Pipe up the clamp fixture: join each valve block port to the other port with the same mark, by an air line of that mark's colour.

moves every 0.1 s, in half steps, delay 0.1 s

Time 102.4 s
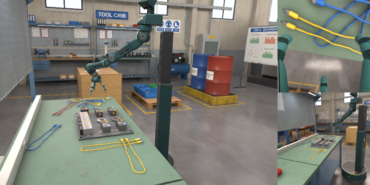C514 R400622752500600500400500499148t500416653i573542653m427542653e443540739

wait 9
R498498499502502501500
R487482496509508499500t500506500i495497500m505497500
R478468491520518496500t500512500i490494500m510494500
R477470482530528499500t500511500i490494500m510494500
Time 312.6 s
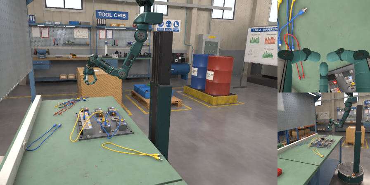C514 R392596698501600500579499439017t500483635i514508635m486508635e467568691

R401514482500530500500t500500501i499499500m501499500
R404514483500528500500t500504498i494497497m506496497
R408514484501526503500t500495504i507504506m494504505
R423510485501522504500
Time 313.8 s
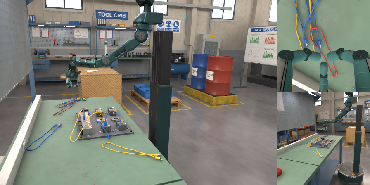C514 R360601692500600500555500416016t500484637i514508637m486508636e435541684

R500534500e500536500
R500544500e500544500
R500552500e500542500
R500548500e500540500
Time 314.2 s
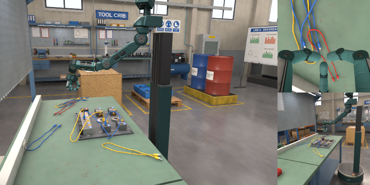C514 R360609692500600500555500416016t500484637i514508637m486508636e436548684

R500540500e500540500
R500540500e500540500
R500540500e500540500
R500540500e500540500
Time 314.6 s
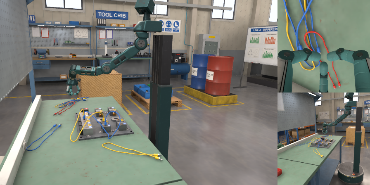C514 R360619692500600500555500416016t500484637i514508637m486508636e435556685

R500538500e500540500
R500538500e500540500
R500536500e500540500
R500530500e500540500
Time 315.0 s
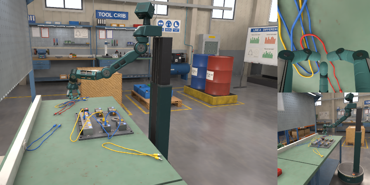C514 R360628692500600500555500416016t500484637i514508637m486508636e435565685

R500516500e500530500
hold
hold
hold
